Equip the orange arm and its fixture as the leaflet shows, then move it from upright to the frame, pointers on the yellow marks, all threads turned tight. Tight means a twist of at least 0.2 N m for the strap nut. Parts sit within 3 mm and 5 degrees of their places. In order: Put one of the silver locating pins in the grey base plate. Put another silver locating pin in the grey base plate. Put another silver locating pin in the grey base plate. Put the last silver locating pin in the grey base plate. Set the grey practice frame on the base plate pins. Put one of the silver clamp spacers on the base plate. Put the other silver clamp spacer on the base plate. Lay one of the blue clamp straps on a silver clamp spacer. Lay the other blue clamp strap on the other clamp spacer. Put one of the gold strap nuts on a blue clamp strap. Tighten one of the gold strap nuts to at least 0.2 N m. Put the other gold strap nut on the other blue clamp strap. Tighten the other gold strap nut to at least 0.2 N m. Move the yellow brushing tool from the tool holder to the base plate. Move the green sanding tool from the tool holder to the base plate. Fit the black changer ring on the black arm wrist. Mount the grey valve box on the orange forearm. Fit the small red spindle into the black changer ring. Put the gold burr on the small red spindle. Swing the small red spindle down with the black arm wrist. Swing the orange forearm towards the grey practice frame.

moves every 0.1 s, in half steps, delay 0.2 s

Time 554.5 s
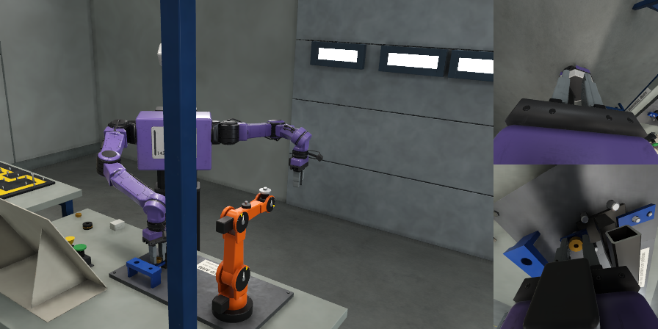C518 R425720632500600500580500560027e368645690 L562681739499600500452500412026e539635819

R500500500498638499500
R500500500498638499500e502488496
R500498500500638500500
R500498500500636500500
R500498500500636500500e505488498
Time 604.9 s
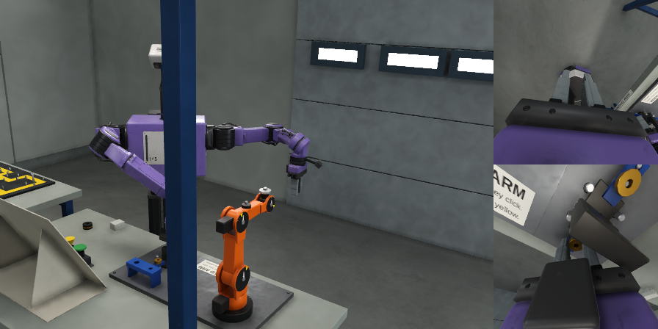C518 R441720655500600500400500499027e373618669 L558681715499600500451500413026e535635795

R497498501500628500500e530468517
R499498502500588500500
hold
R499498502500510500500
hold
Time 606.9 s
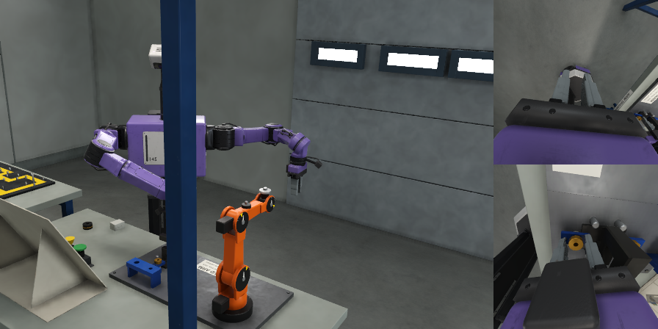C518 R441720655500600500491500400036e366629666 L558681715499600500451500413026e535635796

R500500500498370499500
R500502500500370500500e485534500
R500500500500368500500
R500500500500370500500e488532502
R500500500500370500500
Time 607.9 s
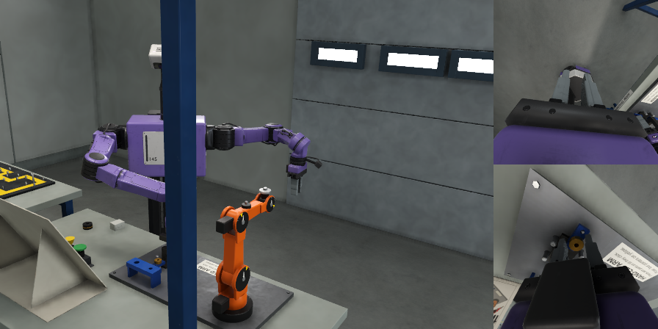C518 R441720655500600500593500538036e361642666 L558681715499600500451500413026e535635796

R500500500501416498500
R500500500500466500480
R500500500500536500500e503494499
R500500500500588500500
R500500500500620500500e503480497
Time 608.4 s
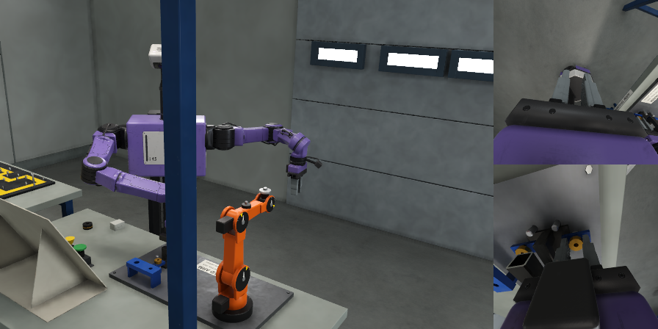C518 R441720655500600500563500578027e360645667 L558681715499600500451500413026e535635795

R500500500500630500500
R498500499500632500500e503478497
R498500499500632500500
R498500499500630500500e505478498
R498500499500630500500
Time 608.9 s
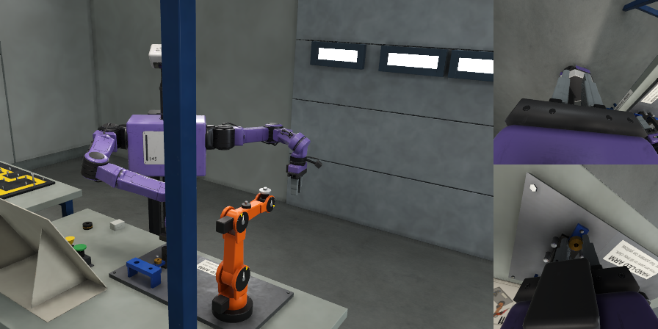C518 R441720655500600500600500491027e361639666 L558681715499600500451499413026e535635796

R498500499500632500500e512478498
R498500499500632500500
R498500499499632502500e513472501
R498500499499630502500
R497500501500630500500e514470502
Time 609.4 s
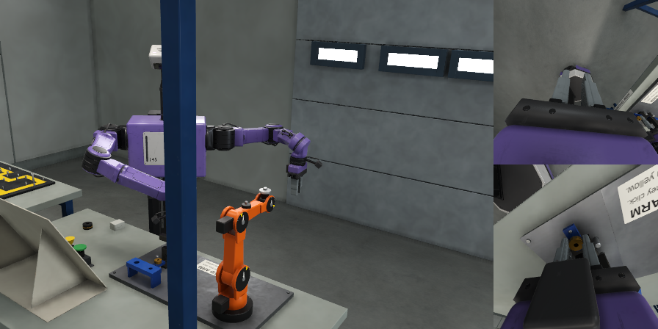C518 R441720655500600500544500410027e364633666 L558681715499600500451499413026e535636796

R497500501500630500500
R497500501500632500500e514468503
R497500501502632501500
R497500501502632501500e517472505
R497500501502630501500
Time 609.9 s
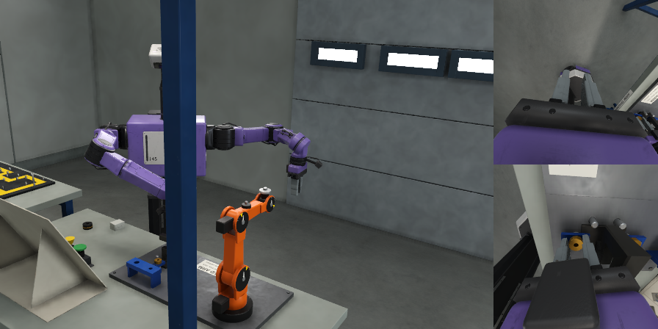C518 R441720655500600500447500415027e367626667 L558681715499600500451500413026e535635796

R497500501500630500500e519468508
R497500501500630500500
R497498501500632500500e523464512
R497498501500632500500
R497498501500630500500e526464515
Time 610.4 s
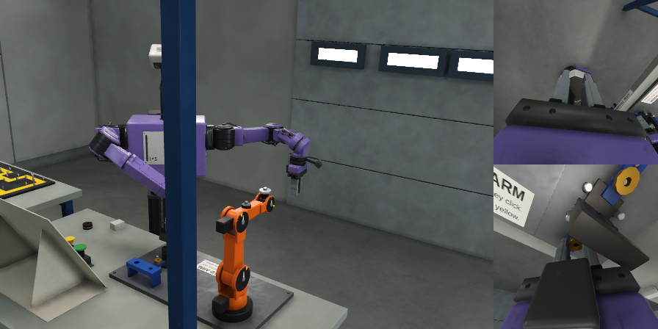C518 R441720655500600500400500501027e372618669 L558681715499600500451500413026e535635795

R497498501500622500500
R499498502500586500500
hold
hold
hold
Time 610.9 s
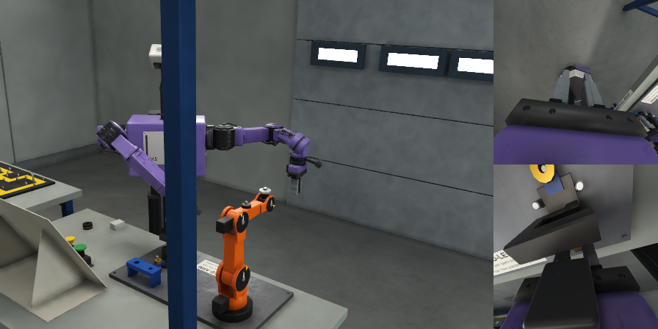C518 R441720655500600500429500571027e377612671 L558681715499600500451500413026e535635795

hold
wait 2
R499498502500452500510e484514491
R499498502500404500509
R499498502500368500500e465542479
R498500499500364500500
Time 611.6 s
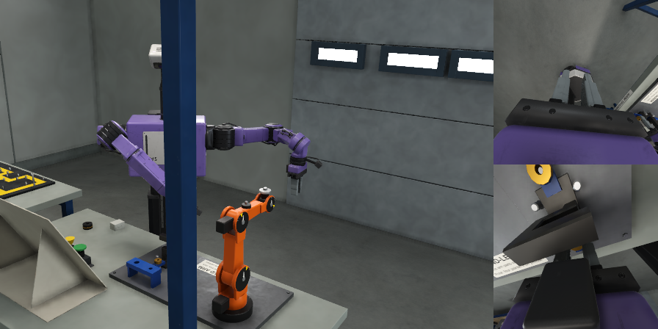C518 R441720655500600500421500561037e376614671 L558681715499600500451500413026e535635795

R499502497500362500500e472544484
R498502499500362500500
R500500500500362500500e474540489
R500500500500364500500
R500500500500364500500e477540493
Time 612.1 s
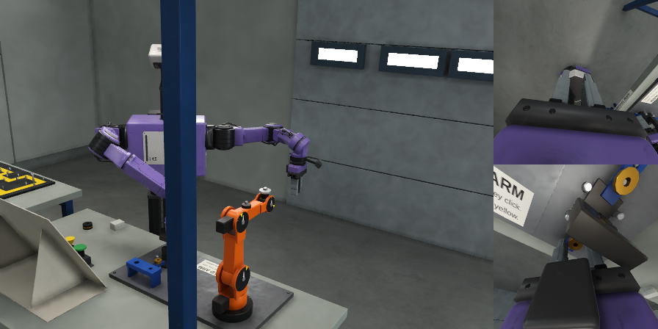C518 R441720655500600500409500460036e369622667 L558681715499600500451500413026e535635796

R500500500500362500500
R500500500500362500500e478538495
R500500500500362500500
R500500500500362500500e486534498
R500500500500362500500e487534499
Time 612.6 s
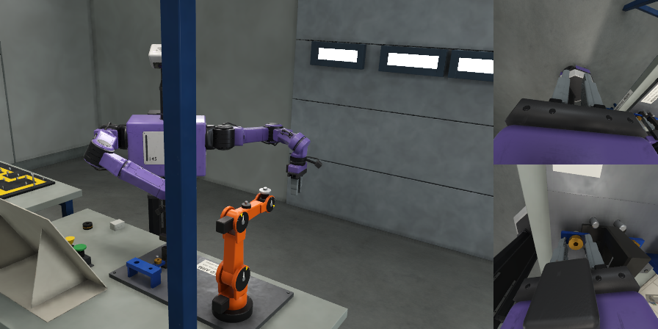C518 R441720655500600500492500400036e365631666 L558681715499600500451500413026e535635796

R500500500500362500500
R500500500500362500500e487532501
R500500500498362499500
R499502502500364500500e490532503
R500500500500364500500
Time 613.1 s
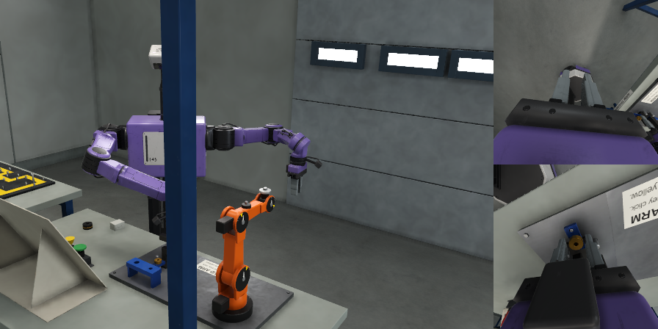C518 R441720655500600500584500446036e362638666 L558681715499600500451500413026e535635795

R500500500500362500500e488528504
R500500500501362498500
R499500502501370498500e488526504
R500500500500410500500
R500500500500464500480
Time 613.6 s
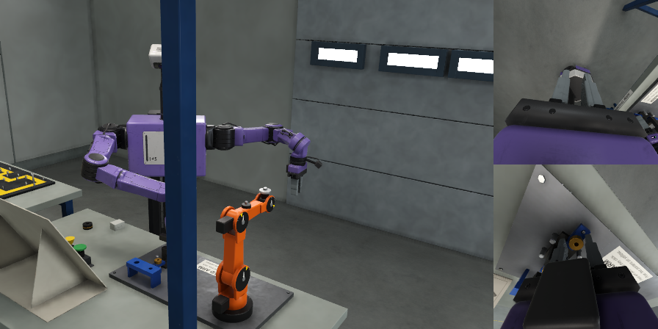C518 R441720655500600500588500548036e360643667 L558681715499600500451500413026e535635795

R500500500500536500500e500498500
R500500500500592500500
R500500500500626500500e503478497
R498500499500638500500
R498500499500638500500e508476497
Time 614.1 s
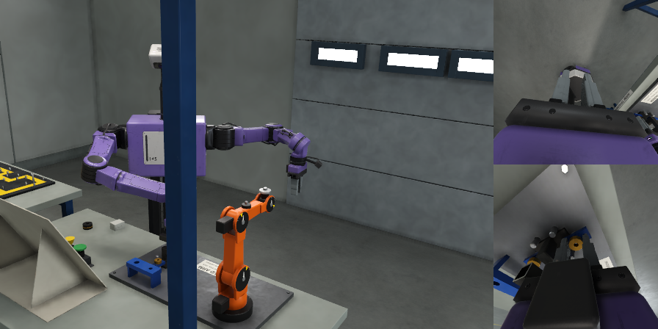C518 R441720655500600500585500552027e360644667 L558681715499600500451500413026e535635796

R498500499500638500500
R498500499500638500500e507476499
R498500499500638500500
R498500499499638502500e511470500
R498500499499638502500
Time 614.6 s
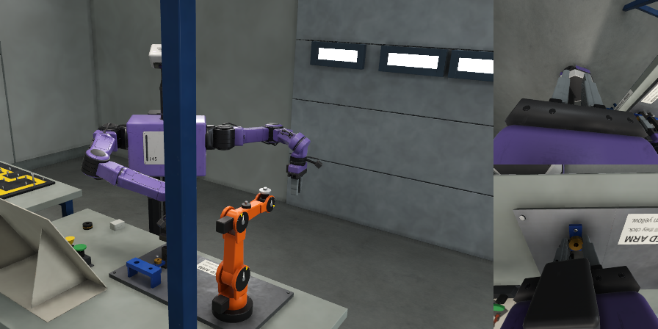C518 R441720655500600500581500441027e363636666 L558681715499600500451500413026e535635796

R498500499499638502500e511472500
R497498501500638500500
R497498501500638500500e514472502
R497498501500638500500
R497498501500638500500e517464505
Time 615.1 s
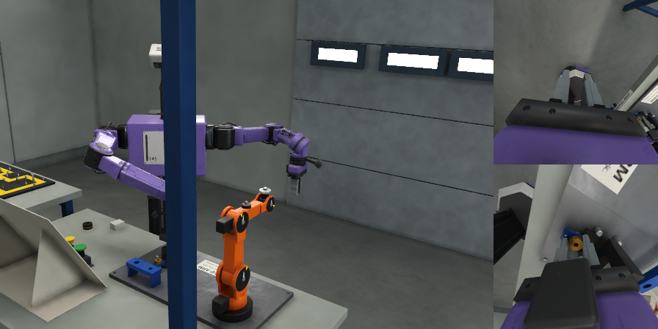C518 R441720655500600500497500400027e365631666 L558681715499600500451500413026e535635796

R497498501500638500500
R497498501502638501500e525464508
R497498501502638501500e524462510
R497498501502638501500
R497498501500638500500e527462513
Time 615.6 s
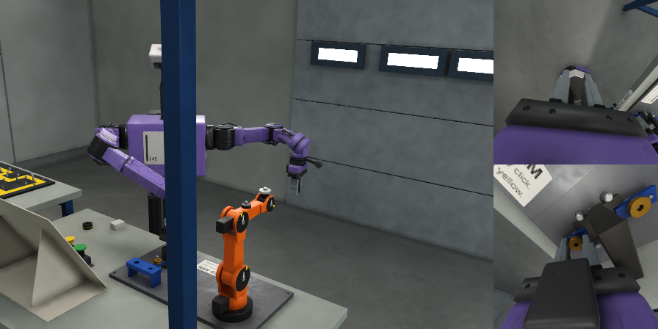C518 R441720655500600500406500466027e371621668 L558681715499600500451500413026e535635796

R497498501500638500500
R497498501499630502500e527462518
R497498501499590502500
R497498501499544502500
hold
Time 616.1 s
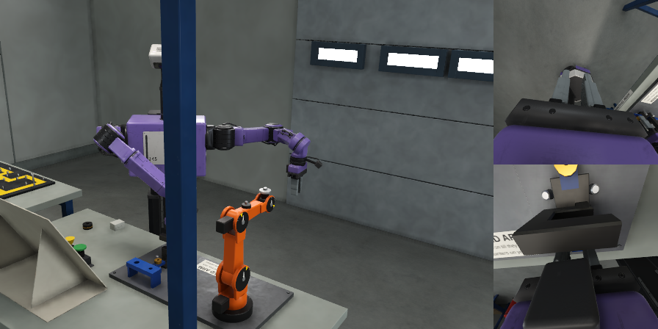C518 R441720655500600500423500564027e377613671 L558681715499600500451500413026e535635795

hold
hold
R499498502500454500510
R499498502500408500509e476526486
R499498502500376500500
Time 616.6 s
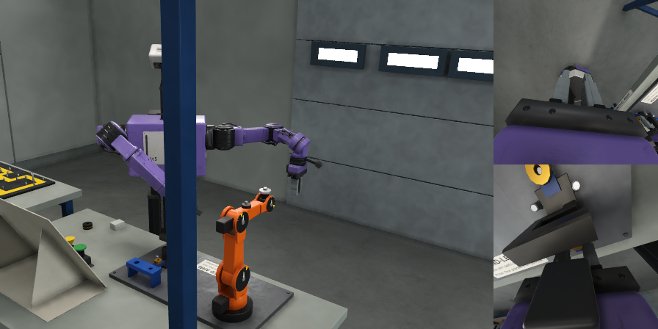C518 R441720655500600500430500572028e377613671 L558681715499600500451500413026e535635795

R498500499500370500500e468542483
R501500498500370500500
R500500500500370500500e473544487
R500500500500370500500
R499500502500370500500e478540491
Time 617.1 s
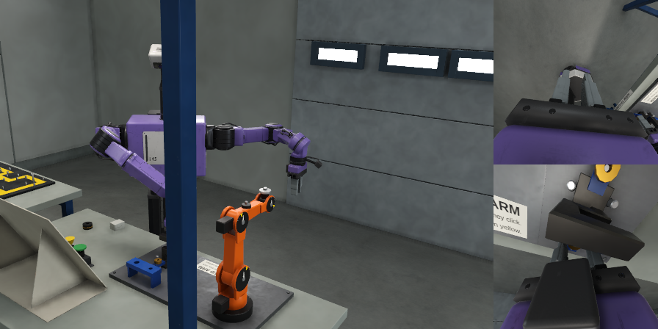C518 R441720655500600500401500486036e370621668 L558681715499600500451500413026e535635796

R500500500500370500500
R500500500500370500500e481538494
R500500500500370500500
R500500500500370500500e484532496
R500500500500370500500
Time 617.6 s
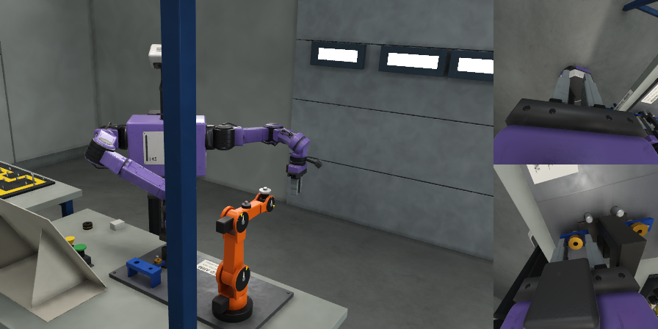C518 R441720655500600500460500408036e366629666 L558681715499600500451500413026e535635795

R500502500500370500500e487532499
R500500500498370499500
R498500499500370500500e485534500
R500500500500370500500
R500500500500370500500e488532502
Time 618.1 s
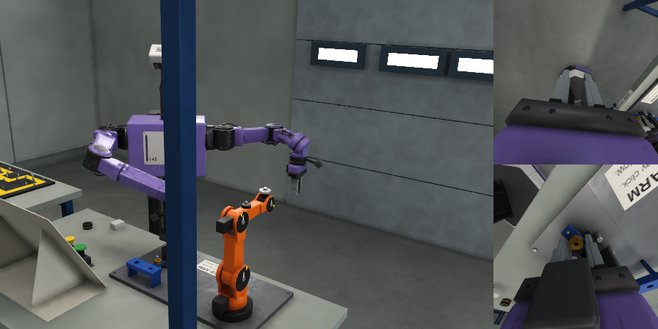C518 R441720655500600500548500412036e363634666 L558681715499600500451500413026e535635795

R500500500500370500500
R499500502500370500500e490526503
R500500500501370498500
R500502500501378498500e490530504
R500500500500416500500
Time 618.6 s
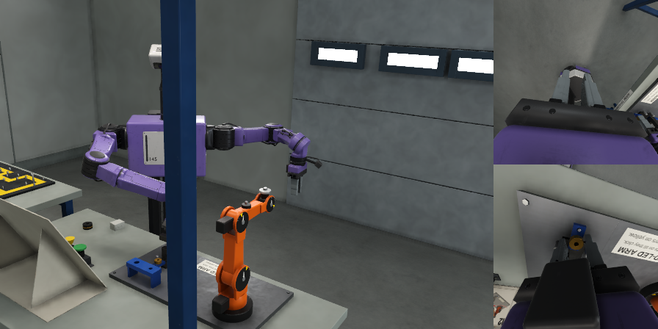C518 R441720655500600500600500495036e361640666 L558681715499600500451500413026e535635795

R500500500500466500480
R500500500500534500500
R498500499500588500500e503484497
R498500499498620499500
R498500499500630500500e503476497
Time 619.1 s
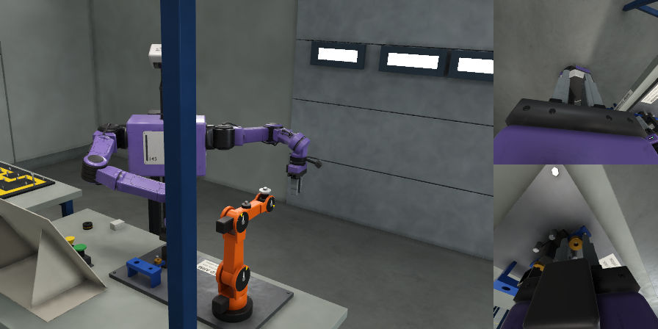C518 R441720655500600500590500544026e360643667 L558681715499600500451500413026e535635796

R498500499500630500500e505476498
R498500499500630500500
R498500499499630502500e509474499
R498500499499632502500
R498500499499632502500e511470500
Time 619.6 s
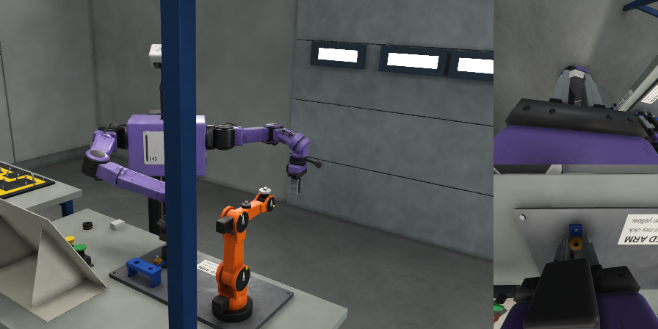C518 R441720655500600500582500443026e362636666 L558681715499600500451500413026e535635796

R498500499500630500500
R497500501500630500500e514470502
R497500501500630500500e514470502
R497500501502630501500
R497500501502630501500e520468504
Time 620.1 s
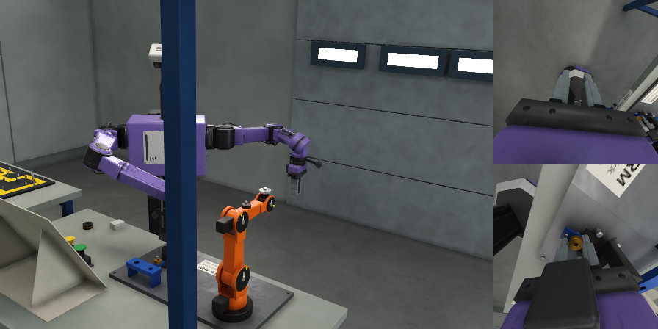C518 R441720655500600500494500400026e365630666 L558681715499600500451500413026e535635796

R497500501502630501500e517468505
R497498501502630501500
R497498501500630500500e521470506
R497498501500630500500
R497498501500630500500e526466511
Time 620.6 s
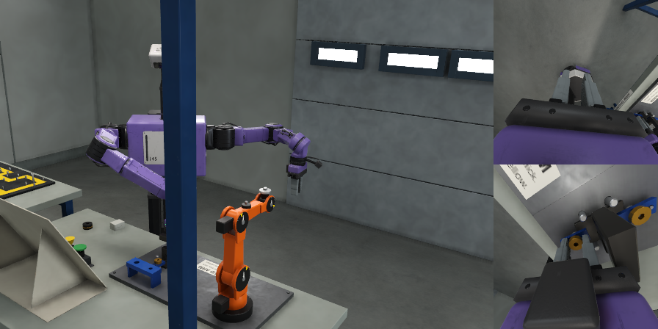C518 R441720655500600500412500453026e370622667 L558681715499600500451500413026e535635796

R497498501500630500500
R497498501500630500500e529464514
R497498501500624500500
R497498501500586500500
hold
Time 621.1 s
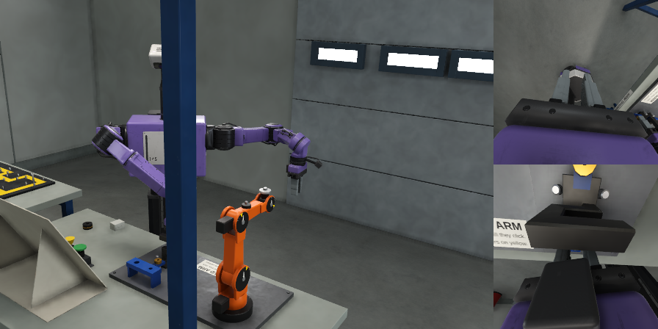C518 R441720655500600500413500550026e375614670 L558681715499600500451500413026e535635795

hold
hold
R499498502500452500510e487520490
R499498502500404500500
R499498502500368500500e466540482
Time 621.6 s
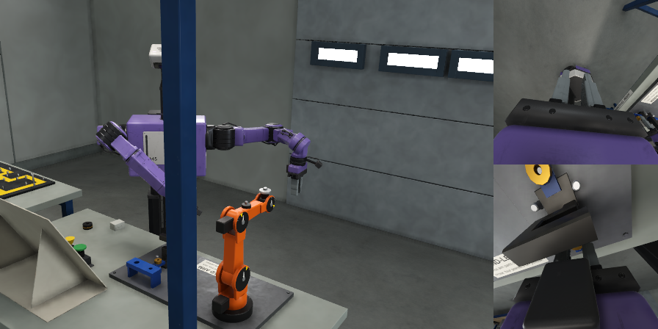C518 R441720655500600500430500572026e377613671 L558681715499600500451500413026e535635796

R498500499500362500500
R498502499500362500500e471542486
R500500500500364500500
R500500500500364500500e476540490
R500500500500364500500e480542492
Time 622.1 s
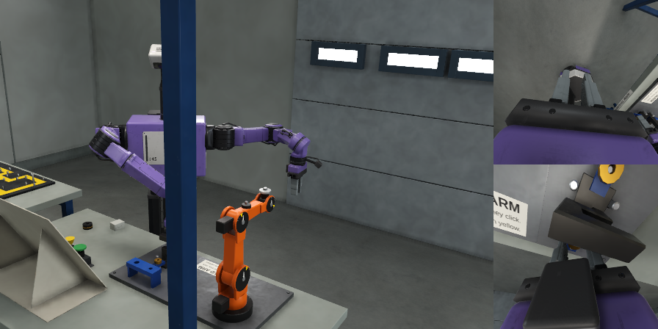C518 R441720655500600500400500491036e371620668 L558681715499600500451500413026e535635795

R500500500500364500500
R500500500500362500500e483538495
R500500500500362500500
R500502500500362500500e484538498
R500500500498364499500
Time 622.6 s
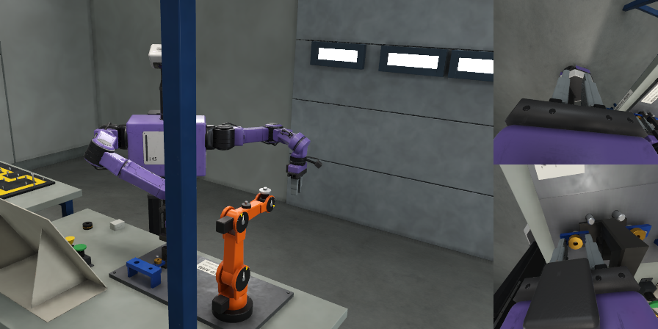C518 R441720655500600500470500405036e365630666 L558681715499600500451500413026e535635796

R500500500498364499500e483534499
R500498500500364500500
R499502502500370500500e488532502
R500500500500410500500
R500500500500462500480
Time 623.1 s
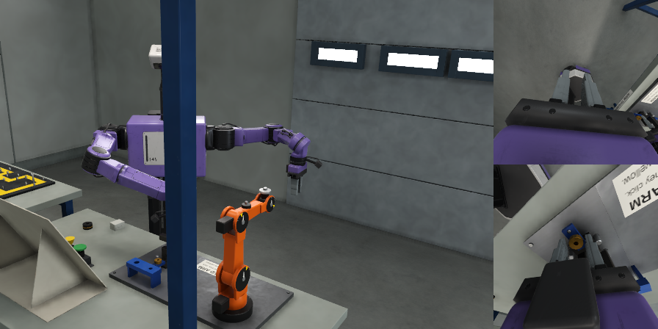C518 R441720655500600500569500428036e362637666 L558681715499600500451500413026e535635795

R500500500500528500500
R500500500500576500500e507484499
R499500502500606500500
R497500501500614500500e509476499
R497500501500614500500e509478499
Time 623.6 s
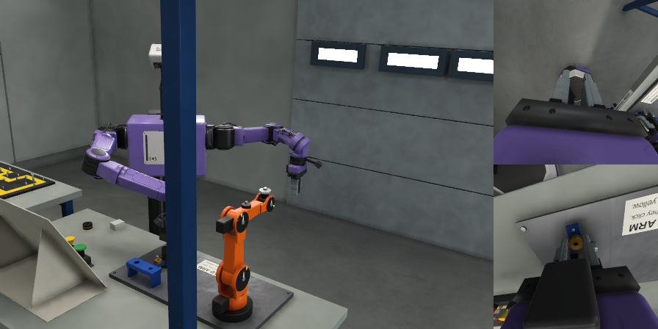C518 R441720655500600500575500434027e363637666 L558681715499600500451500413026e535635796

R497500501500614500500
R497500501500614500500e511478500
R498500499500612500500
R498500499499596502500
R498500499499580502500e512478503
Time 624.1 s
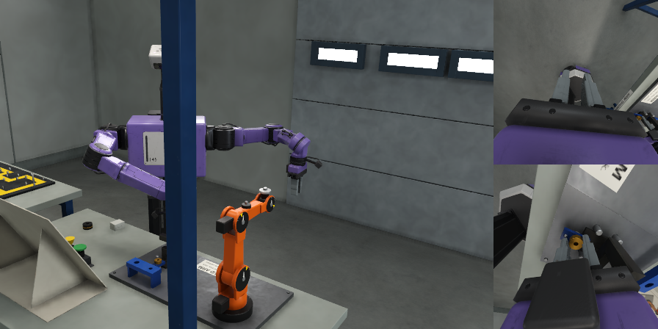C518 R441720655500600500487500401027e365630666 L558681715499600500451500413026e535635795

R498500499499568502500
R498500499500564500500
R498500499500564500500e506486502
R498500499500564500500
R498500499500564500500
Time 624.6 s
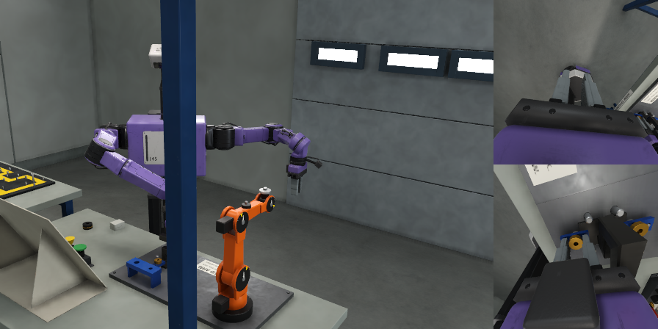C518 R441720655500600500433500426027e368626667 L558681715499600500451500413026e535635796

R498500499500564500500
R498500499500564500500e509482504
R498500499500564500500
R498500499500564500500
R498498499500562500500e511482505
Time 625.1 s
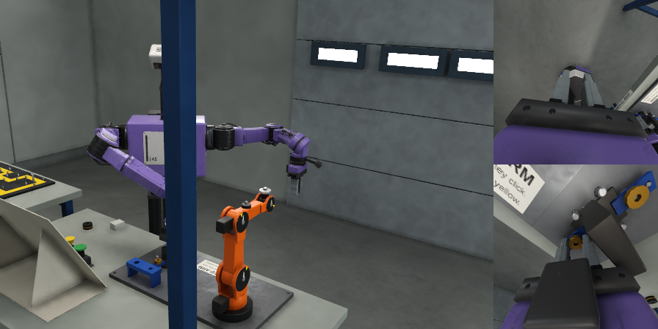C518 R441720655500600500406500467027e370622668 L558681715499600500451500413026e535635796

R498498499500550500500
R498498499499536502500
R498498499499524502500
R498500499500522500500
R500500500500498500500
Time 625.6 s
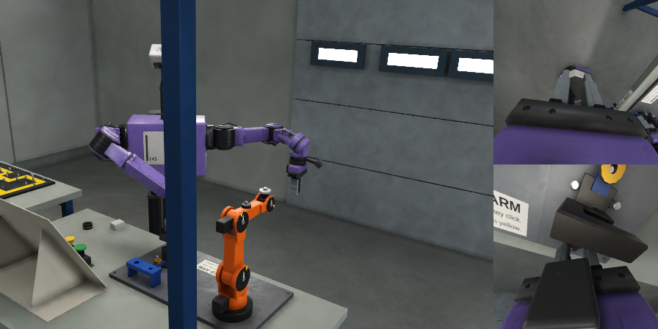C518 R441720655500600500400500505027e372619668 L558681715499600500451500413026e535635796

hold
hold
hold
hold
R498500499500514500500
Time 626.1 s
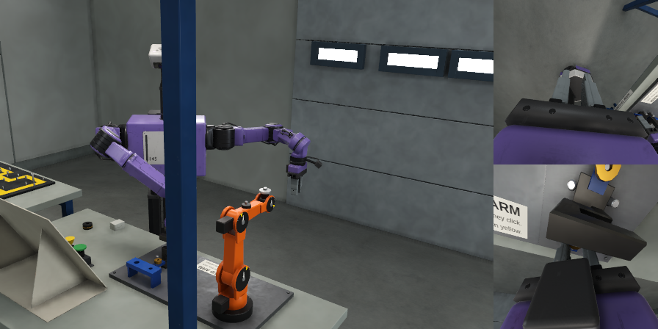C518 R441720655500600500400500507026e372618669 L558681715499600500451500413026e535635795

R498500499500528500500
R498500499500528500500
Re500500500
hold
hold
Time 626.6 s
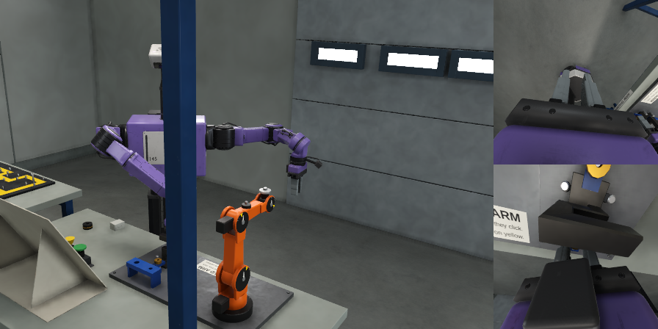C518 R441720655500600500402500519026e373617669 L558681715499600500451499413026e535635796

hold
R500500500500502500514
hold
hold
hold
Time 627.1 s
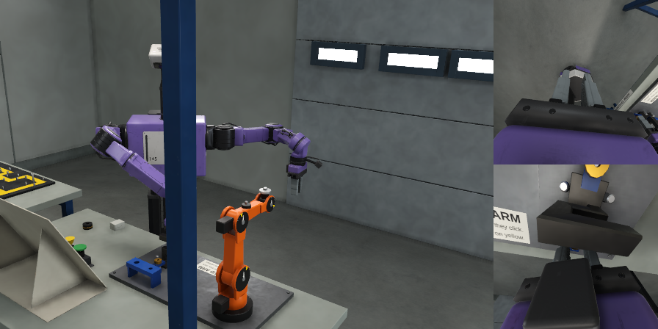C518 R441720655500600500402500519040e373618669 L558681715499600500451500413026e535635796

R497494501
R492472503
R482446508
R452430517500490500500e442442504
R420430528500478500500e412440505
R391440533500462500500e387448508
